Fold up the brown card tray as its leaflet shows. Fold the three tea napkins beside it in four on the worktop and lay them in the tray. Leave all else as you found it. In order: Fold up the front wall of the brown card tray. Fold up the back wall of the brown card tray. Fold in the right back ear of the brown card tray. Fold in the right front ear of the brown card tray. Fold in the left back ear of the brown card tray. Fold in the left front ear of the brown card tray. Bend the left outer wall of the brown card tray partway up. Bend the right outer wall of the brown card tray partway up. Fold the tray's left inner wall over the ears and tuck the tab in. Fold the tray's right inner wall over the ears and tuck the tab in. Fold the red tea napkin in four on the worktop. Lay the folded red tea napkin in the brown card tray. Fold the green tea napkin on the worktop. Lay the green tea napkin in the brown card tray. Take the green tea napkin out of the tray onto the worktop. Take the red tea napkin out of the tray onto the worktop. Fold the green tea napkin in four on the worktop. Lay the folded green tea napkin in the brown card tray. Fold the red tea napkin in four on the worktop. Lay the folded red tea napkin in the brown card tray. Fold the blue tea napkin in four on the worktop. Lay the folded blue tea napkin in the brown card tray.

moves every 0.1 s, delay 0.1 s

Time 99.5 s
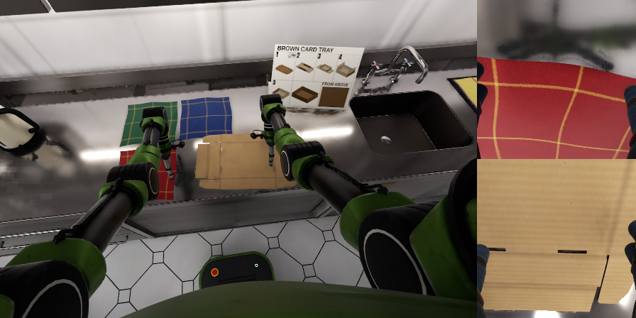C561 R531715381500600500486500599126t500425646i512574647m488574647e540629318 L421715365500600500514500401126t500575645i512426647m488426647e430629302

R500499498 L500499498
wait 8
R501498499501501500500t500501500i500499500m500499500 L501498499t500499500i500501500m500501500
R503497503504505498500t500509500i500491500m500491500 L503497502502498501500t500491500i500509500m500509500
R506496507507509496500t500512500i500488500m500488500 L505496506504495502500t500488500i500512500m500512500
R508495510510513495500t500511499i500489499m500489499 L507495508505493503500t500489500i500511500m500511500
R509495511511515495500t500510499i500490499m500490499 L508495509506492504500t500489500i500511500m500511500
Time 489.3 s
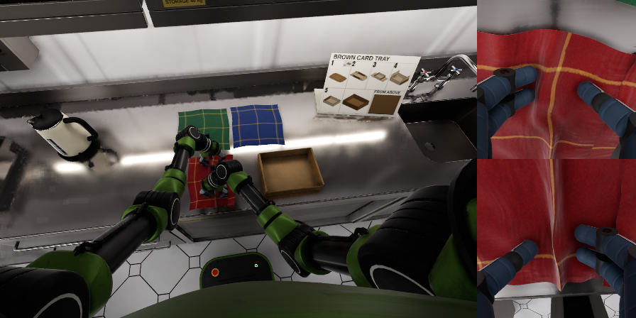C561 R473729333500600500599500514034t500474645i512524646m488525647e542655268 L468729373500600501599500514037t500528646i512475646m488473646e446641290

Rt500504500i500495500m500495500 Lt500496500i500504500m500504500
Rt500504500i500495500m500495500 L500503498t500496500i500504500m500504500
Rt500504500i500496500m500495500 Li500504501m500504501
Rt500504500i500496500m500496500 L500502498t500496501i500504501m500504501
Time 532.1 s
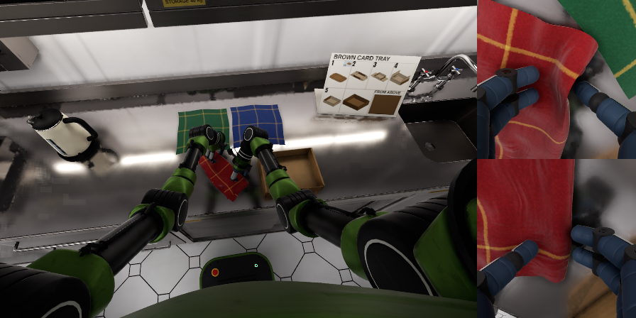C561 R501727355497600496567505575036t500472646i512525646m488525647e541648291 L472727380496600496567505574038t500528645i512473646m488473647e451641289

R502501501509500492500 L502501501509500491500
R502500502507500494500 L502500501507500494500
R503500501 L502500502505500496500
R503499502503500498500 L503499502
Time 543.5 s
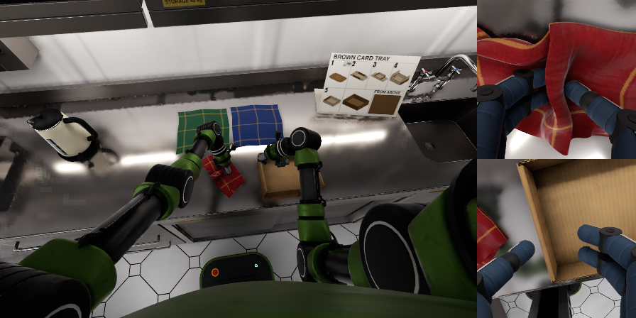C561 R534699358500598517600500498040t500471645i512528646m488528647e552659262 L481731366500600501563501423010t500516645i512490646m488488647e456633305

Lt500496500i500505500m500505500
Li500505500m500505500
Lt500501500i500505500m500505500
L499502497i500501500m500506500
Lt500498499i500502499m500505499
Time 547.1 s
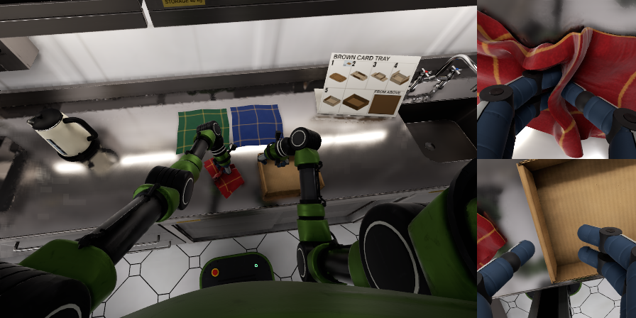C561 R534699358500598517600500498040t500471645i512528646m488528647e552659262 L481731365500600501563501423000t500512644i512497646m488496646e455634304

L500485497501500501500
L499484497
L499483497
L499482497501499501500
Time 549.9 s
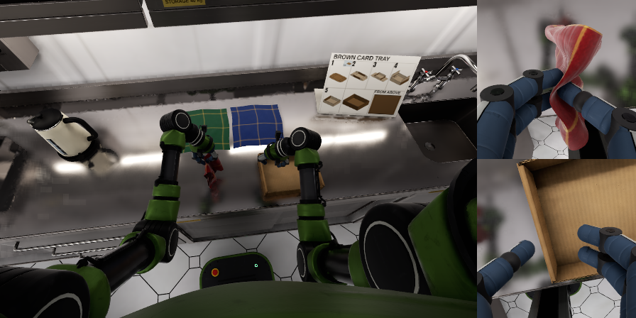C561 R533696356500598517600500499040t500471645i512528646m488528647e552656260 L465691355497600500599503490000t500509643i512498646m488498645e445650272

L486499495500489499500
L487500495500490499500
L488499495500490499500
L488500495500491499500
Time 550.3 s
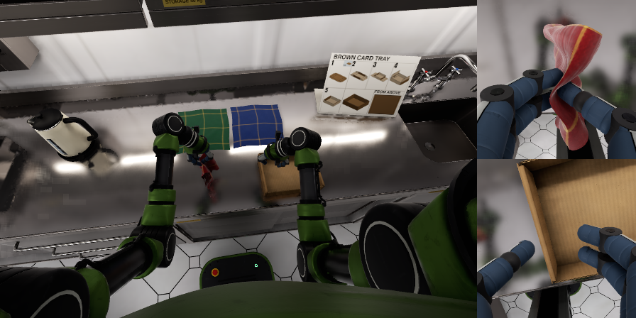C561 R533696356500598517600500499040t500471645i512528646m488528647e552656260 L460691353498600500600502502000t500509643i512498646m488498645e444651268

L488500496500492499500
L489500496500493499500
L489499497500493499500
L490499497500494499500
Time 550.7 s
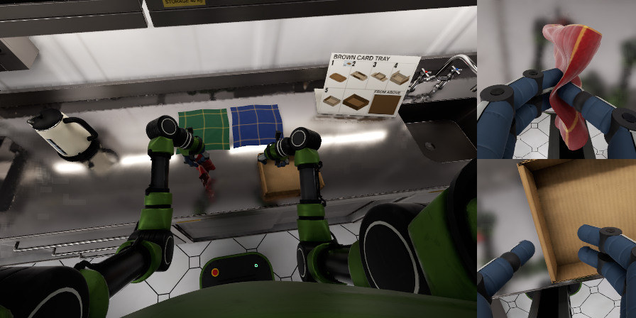C561 R533696356500598517600500499040t500471645i512528646m488528647e552656260 L457691352499600500599501511000t500509643i512498646m488498645e442652266

L493499497
hold
L498500498500499500500
hold
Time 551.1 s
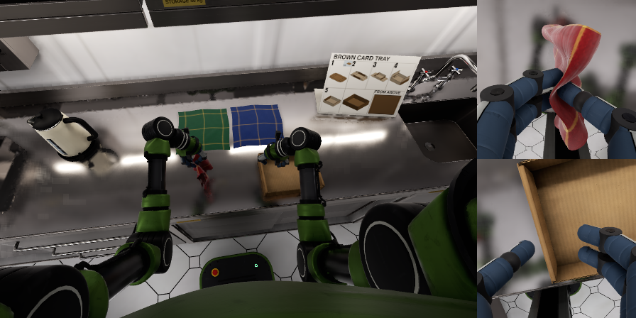C561 R533696356500598517600500499040t500471645i512528646m488528647e552656260 L455691352500600500599500515000t500509643i512498646m488498645e442653265

hold
L500499499
hold
hold
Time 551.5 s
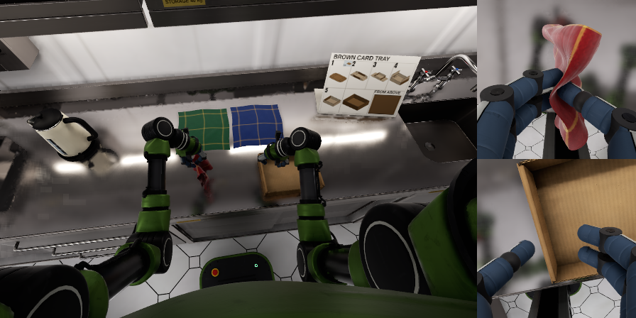C561 R533696356500598517600500499040t500471645i512528646m488528647e552656260 L455691352500600499599500515000t500509643i512498646m488498645e442653265

hold
L501499499
hold
hold
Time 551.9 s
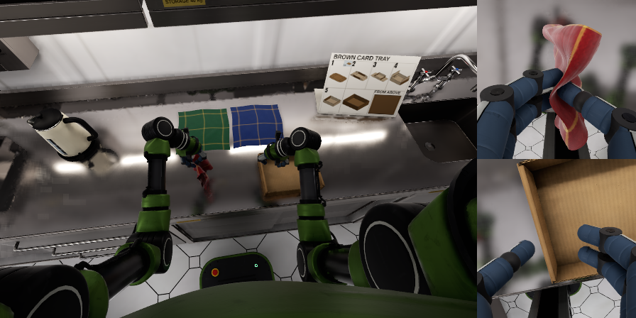C561 R533696356500598517600500499040t500471645i512528646m488528647e552656260 L455691352500600499599500515000t500509643i512498646m488498645e442653265

L506499500
L511498501
L517498501501500500500
L520498501
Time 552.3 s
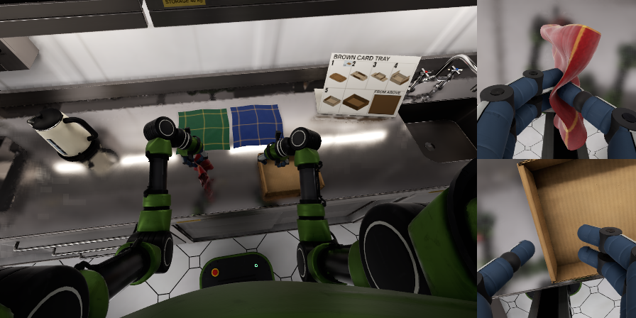C561 R533696356500598517600500499040t500471645i512528646m488528647e552656260 L457691352500600500599500515000t500509643i512498646m488498645e442652265

L523498501
L524498501
L527498502
L529499502500499500500
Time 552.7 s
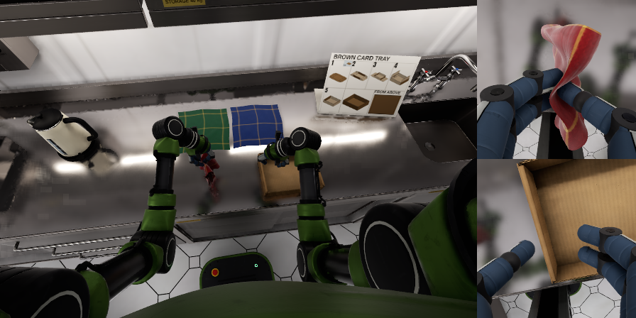C561 R533696356500598517600500499040t500471645i512528646m488528647e552656260 L463690353500600500599500515000t500509643i512498646m488498645e444652265

L532499502
L533499502
L534499502
L534500502
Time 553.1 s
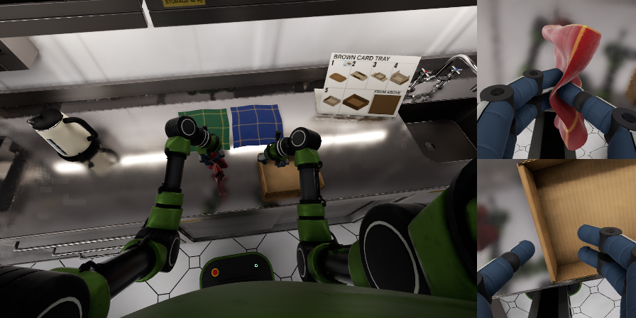C561 R533696356500598517600500499040t500471645i512528646m488528647e552656260 L473690354500600500599500516000t500509643i512498646m488498645e446652267

L533501502501500499500
L531503502
L529503502
L527504501
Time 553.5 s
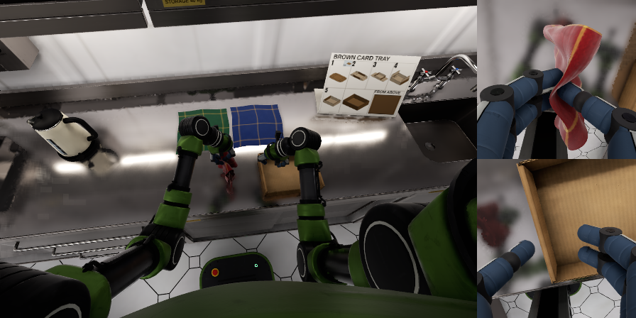C561 R534699358500598517600500498040t500471645i512528646m488528647e552659262 L484694358500600500599500515000t500509643i512498646m488498645e449654271

L524504501
L521504500
L519504500
L516503499
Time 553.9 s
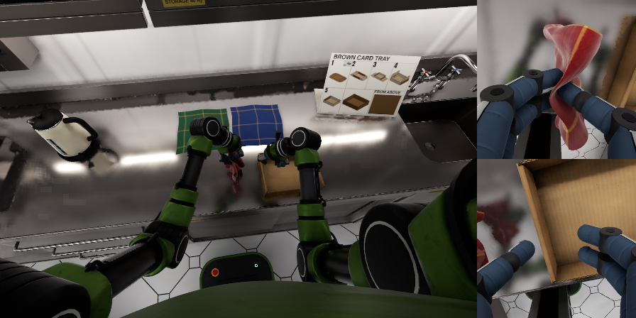C561 R534699358500598517600500498040t500471645i512528646m488528647e552659262 L492695358500600501599500515000t500509643i512498646m488498645e451653273

L511502500
hold
L502500499
hold
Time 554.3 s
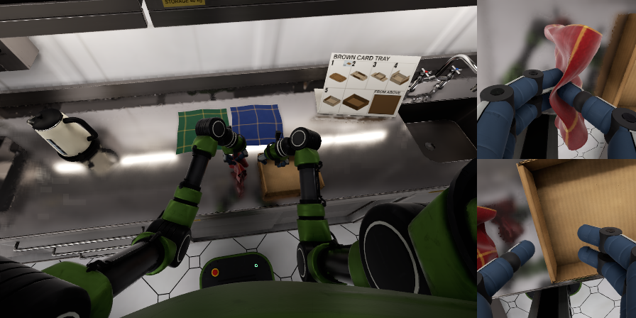C561 R534699358500598517600500498040t500471645i512528646m488528647e552659262 L495696358500600501599500515000t500509643i512498646m488498645e453653273

hold
hold
hold
hold
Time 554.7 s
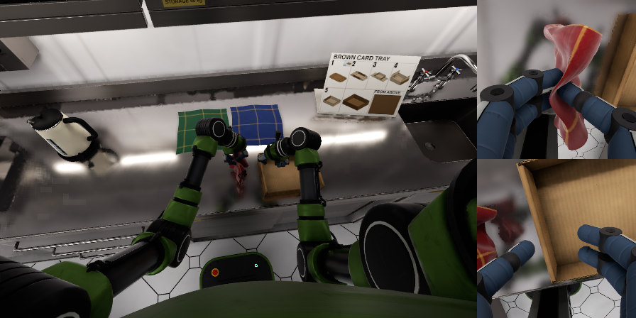C561 R534699358500598517600500498040t500471645i512528646m488528647e552659262 L495696358500600501599500515000t500509643i512498646m488498645e453653273

hold
L496503498
L493506498
L491509497
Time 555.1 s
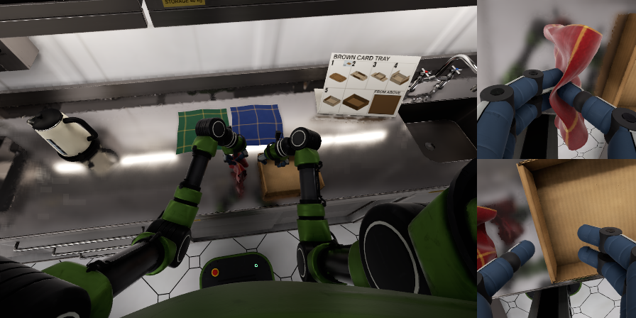C561 R534699358500598517600500498040t500471645i512528646m488528647e552659262 L495696358500600501599500515000t500509643i512498646m488498645e453653273

L490509497
L489510497
L488511497
L487513497499500499500
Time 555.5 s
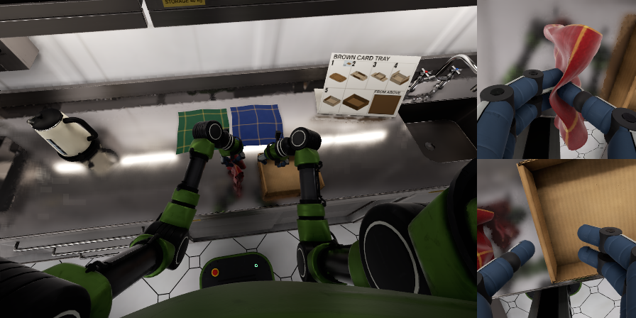C561 R534699358500598517600500498040t500471645i512528646m488528647e552659262 L492700358500600501599500515000t500509643i512498646m488498645e452653272

L486514497
L484515497
L482516496500501499500
L480517496
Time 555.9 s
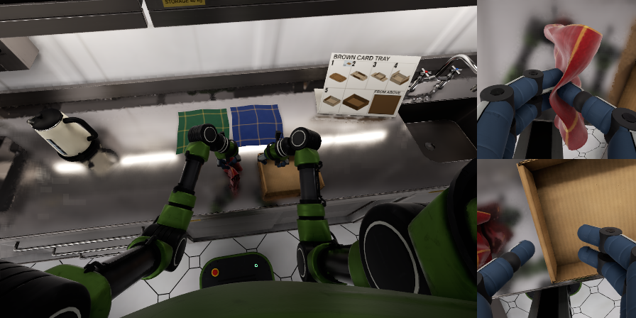C561 R534699358500598517600500498040t500471645i512528646m488528647e552659262 L488704357501600500599499515000t500509643i512498646m488498645e450654271

L479518495501500498500
L477520495501500498500
L475521495501500497500
L475521495
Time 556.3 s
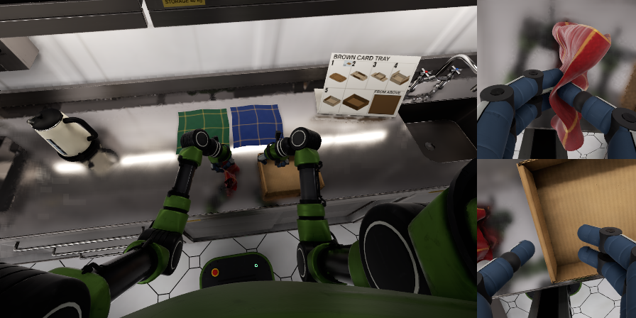C561 R534699358500598517600500498040t500471645i512528646m488528647e552659262 L481710356503600500599497514000t500509643i512498646m488498645e448655268

L474520495500500497500
L475520495
L476519496500500497500
L476519496501500498500
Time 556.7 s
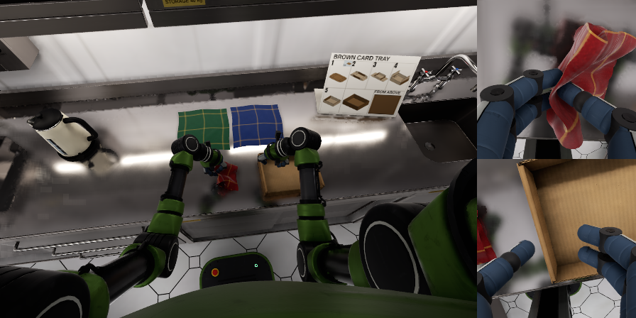C561 R533696356500598517600500499040t500471645i512528646m488528647e552656261 L473714353506600500599494515000t500509643i512498646m488498645e446653264

L477518496501500498500
L478517495501500498500
L479516495501500498500
L480514496500500498500
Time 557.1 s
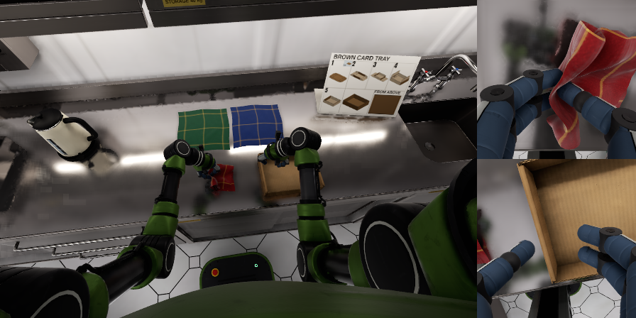C561 R533696356500598517600500499040t500471645i512528646m488528647e552656261 L466720352509600501598491515000t500509643i512498646m488498645e444653263

L482513496500500498500
L483510497500500498500
L484508496
L485506497501500499500
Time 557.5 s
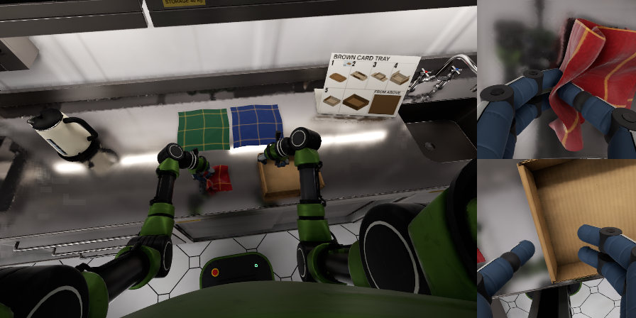C561 R533696356500598517600500499040t500471645i512528646m488528647e552656261 L461724351511599501598489515000t500509643i512498646m488498645e442653263

L487505497
L488504497500500499500
L489503497500500499500
L489502497
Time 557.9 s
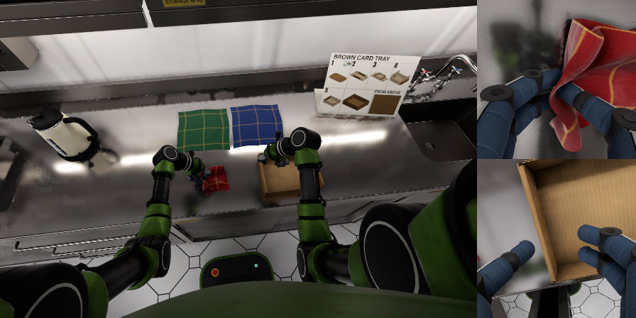C561 R533696356500598517600500499040t500471645i512528646m488528647e552656261 L456726350512599502598488515000t500509643i512498646m488498645e441653262

L490502498500500499500
L492501498
hold
hold
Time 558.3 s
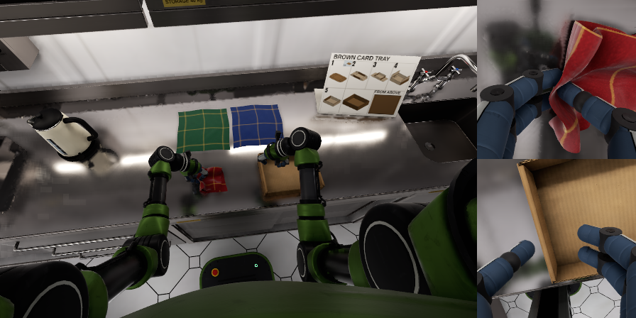C561 R533696356500598517600500499040t500471645i512528646m488528647e552656261 L453726350513599502598487515000t500509643i512498646m488498645e440653262

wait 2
Lt500479488i500517490m500516490
L499500499501500500500t500495496i500501497m500500497
L498500499t500513502i500482501m500481501
L497500498t500520503i500477501m500476501
L497499498t500521504i500476502m500476502
